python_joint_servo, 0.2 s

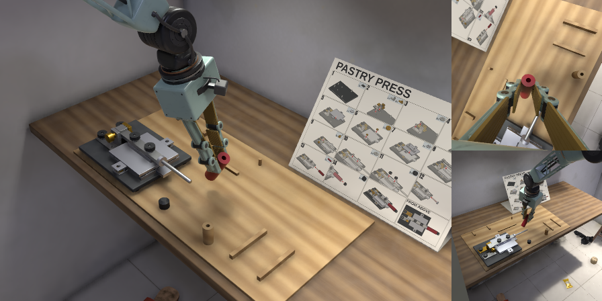R joints 9 53 80 -10 33 73, 1020 -189 127, 24 -13 -96, -94 -28 -19, 27. Torso joints 153. Base. Camera 382 -864 844, 56 57 -60, 71 -70 0
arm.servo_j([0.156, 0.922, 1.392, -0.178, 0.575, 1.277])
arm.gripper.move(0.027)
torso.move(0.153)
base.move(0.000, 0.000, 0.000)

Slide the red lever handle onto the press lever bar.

arm.servo_j([0.232, 0.937, 1.347, 0.159, 0.670, 0.997])
arm.gripper.move(0.000)
